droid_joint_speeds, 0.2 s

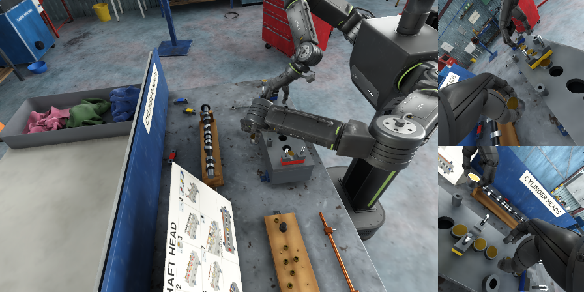R joints 126 19 -119 126 71 -69 113, 440 -19 188, 0 0 -100, 100 -5 0, 42, tips 13 12 105, 20 66 105, 5 67 106, -9 35 51, -18 33 47. L joints 99 44 -101 82 127 -64 -57, 556 151 182, 1 1 -100, -5 100 1, 23, tips 13 -20 105, 20 -55 105, 5 -56 105, -8 -35 48, -18 -34 43. Torso joints 702. Base. Camera 672 728 773, 1 -68 -73, -99 8 -9

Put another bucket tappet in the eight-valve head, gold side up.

[0.40, 0.92, -0.20, 0.37, 0.09, 0.06, -0.69, 0.46, 0.000, 0.000, 0.000, 0.000, 0.000, 0.000, 0.000, 0.000, 0.000, 0.000, 0.000, 0.000, 0.002, -0.002, 0.005, 0.55, 0.57, -0.51, 1.21, -0.92, 0.78, 2.02, 0.90, 0.000, 0.000, 0.000, 0.000, 0.000, 0.000, 0.000, 0.000, 0.000, 0.000, 0.000, 0.000, 0.000, 0.000, 0.000, 0.001, 0.000, 0.000, 0.00]
